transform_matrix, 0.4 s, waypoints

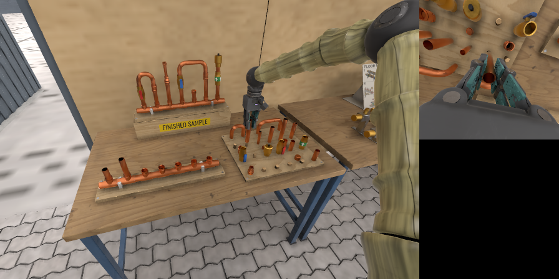R 871 -408 142, 0 0 -100, -3 100 0, 18. Base. Head -14 37. Camera 135 -22 650, 78 -19 -60, -24 -97 0
matrix: -1.000 -0.031 0.003 0.871 -0.031 1.000 0.000 -0.408 -0.003 0.000 -1.000 0.142; gripper: 0.018
base: 0.000 0.000 0.000
head: -0.243 0.644

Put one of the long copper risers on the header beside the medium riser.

matrix: -1.000 -0.030 0.001 0.862 -0.030 1.000 -0.001 -0.366 -0.001 -0.001 -1.000 0.181; gripper: 0.000
head: -0.242 0.645
